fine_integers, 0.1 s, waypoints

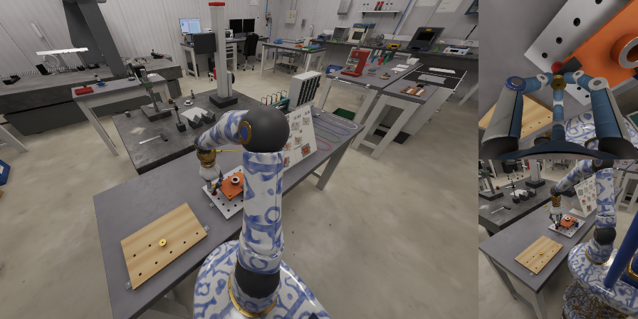R 450 -91 79, 0 -1 -100, -95 -30 0, 18, tips 0 -16 144, 15 9 145, -16 9 145. Base. Camera 5 100 684, 57 -45 -68, -62 -79 0
44970,-9135,7879,25290,-18528,118,1838,0,-1648,14447,1456,914,14495,-1551,894,14547,0,0,0

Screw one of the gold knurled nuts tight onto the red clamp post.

44915,-9199,7766,25991,-17541,123,1457,0,-1748,14447,1511,866,14500,-1512,939,14551,22,-39,12
